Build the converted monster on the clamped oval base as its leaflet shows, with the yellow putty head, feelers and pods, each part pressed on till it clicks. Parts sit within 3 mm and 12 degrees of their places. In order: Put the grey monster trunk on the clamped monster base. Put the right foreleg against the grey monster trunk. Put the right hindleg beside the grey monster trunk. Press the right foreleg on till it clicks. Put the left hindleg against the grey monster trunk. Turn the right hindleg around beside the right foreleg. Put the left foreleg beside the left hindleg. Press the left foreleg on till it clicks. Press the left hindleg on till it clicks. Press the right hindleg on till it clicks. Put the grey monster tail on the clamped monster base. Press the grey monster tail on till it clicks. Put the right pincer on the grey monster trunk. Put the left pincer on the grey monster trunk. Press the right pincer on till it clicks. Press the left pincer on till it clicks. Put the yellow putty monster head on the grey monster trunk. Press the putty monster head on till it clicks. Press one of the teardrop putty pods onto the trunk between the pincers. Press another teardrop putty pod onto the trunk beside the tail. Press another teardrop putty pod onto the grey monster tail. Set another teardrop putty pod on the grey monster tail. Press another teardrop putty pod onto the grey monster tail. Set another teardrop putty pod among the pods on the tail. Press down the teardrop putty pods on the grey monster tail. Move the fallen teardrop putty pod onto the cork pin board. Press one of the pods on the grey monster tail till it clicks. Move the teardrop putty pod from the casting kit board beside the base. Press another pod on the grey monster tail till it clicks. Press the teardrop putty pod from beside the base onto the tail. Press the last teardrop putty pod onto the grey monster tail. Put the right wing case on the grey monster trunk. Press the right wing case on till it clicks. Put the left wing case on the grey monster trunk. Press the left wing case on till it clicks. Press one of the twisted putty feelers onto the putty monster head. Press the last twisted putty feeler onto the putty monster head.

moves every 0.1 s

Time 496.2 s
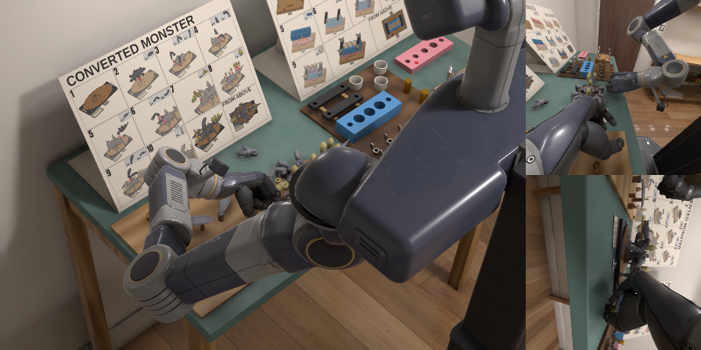C547 R555834554533563571409500542007t515530625i515561625m506543571r490540564l479540557e610776564 L509818518559570460443500418014t515473625i515433626m507456574r490460566l479461560e467768443

Rt500495500i499506500m500500501r500500501l500500501
Rm500500502r500500502
Ri500503500m500500502l500500502
Rt500500499m500500502
Rr500500501l500499501
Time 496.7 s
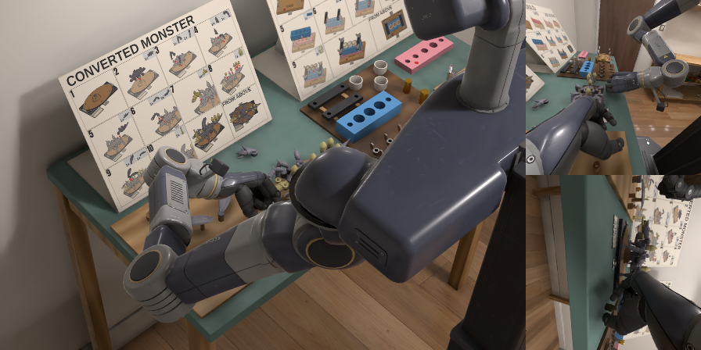C547 R555834554533563571409500542013t515527624i515566625m506543574r490540566l479539559e610776564 L509818518559570460443500418014t515473625i515433626m507456574r490460566l479461560e467768443

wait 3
R501499499
R501497498
R500494497
R499490496
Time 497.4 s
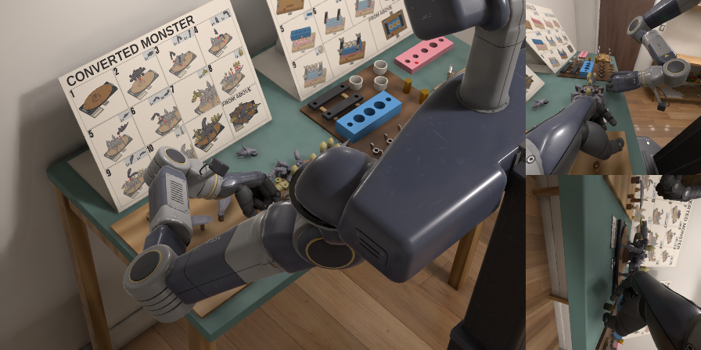C547 R556833553533563571409500542013t515527624i515566625m506543574r490540566l478539559e610776564 L509818518559570460443500418014t515473625i515433626m507456574r490460566l479461560e467768443

R498485495
R498480495
R499478495
R499480495
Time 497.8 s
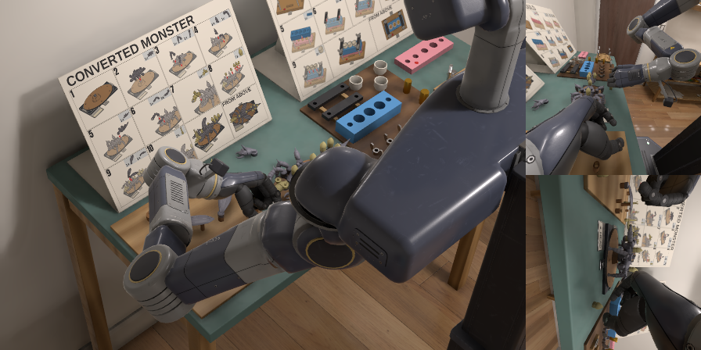C547 R555825551532563571409500542013t515527624i515566625m506543574r490540566l478539559e609776564 L509818518559570460443500418014t515473625i515433626m507456574r490460566l479461560e467768443

R499484496
R499491497
hold
R501500499
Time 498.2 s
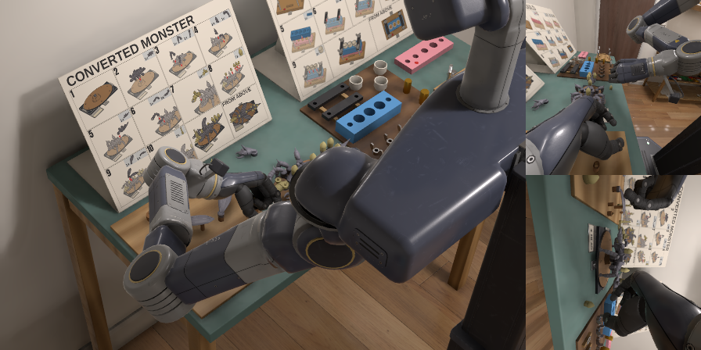C547 R554821550533563571409500542013t515527624i515566625m506543574r490540566l478539559e608776564 L509818518559570460443500418014t515473625i515433626m507456574r490460566l479461560e467768443

hold
R501499500
R501491500
R501483500500500501500
R499475501499502504500
